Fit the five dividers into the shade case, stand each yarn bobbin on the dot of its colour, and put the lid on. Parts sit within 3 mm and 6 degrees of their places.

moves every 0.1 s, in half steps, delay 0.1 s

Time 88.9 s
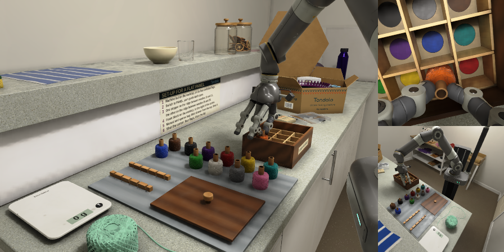C518 R566594509494600495422493437012t500482676i530608669m500516678r470608669e588471431

R500504500t500501500m500498500
Rt500499500m500501500
Rt500497500m500502500
Rt500496500m500503500
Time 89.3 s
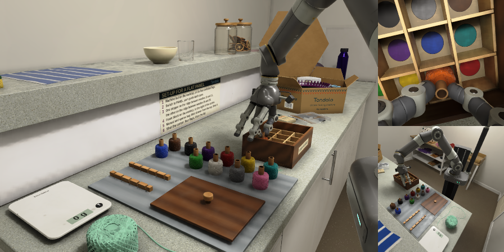C518 R566595509494600496422493437014t500481676i530608669m500518679r470608669e588472431

Rt500495500m500504500
R500500500
Ri500503498r500503498
Ri500509493r500510494
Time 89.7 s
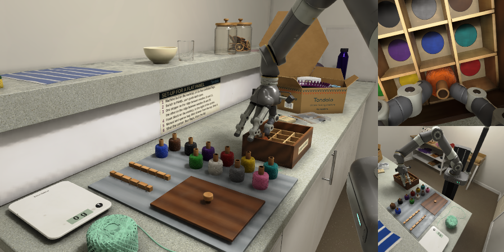C518 R566595509494600496422493437022t500476676i530608669m500521679r470608669e588472431

Ri500511492r500511493
Rr500508494
Ri500507495r500505496
Ri500505496r500505496
